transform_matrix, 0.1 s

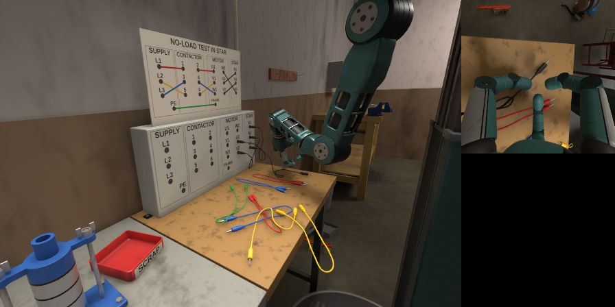R 341 -263 62, -44 -28 -85, -81 52 25, 25, tips 0 -20 137, 18 11 136, -18 10 137. Base. Camera 45 667 381, 55 -79 -27, -82 -57 -4
matrix: -0.376 -0.814 -0.443 0.341 -0.804 0.524 -0.280 -0.263 0.460 0.251 -0.852 0.062; gripper: 0.025; thumb: 0.000 -0.020 0.137; index: 0.018 0.011 0.136; middle: -0.018 0.010 0.137
base: 0.000 0.000 0.000

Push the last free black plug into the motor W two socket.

matrix: -0.365 -0.821 -0.439 0.338 -0.809 0.513 -0.286 -0.265 0.460 0.251 -0.852 0.059; thumb: 0.000 -0.020 0.136; index: 0.019 0.011 0.137
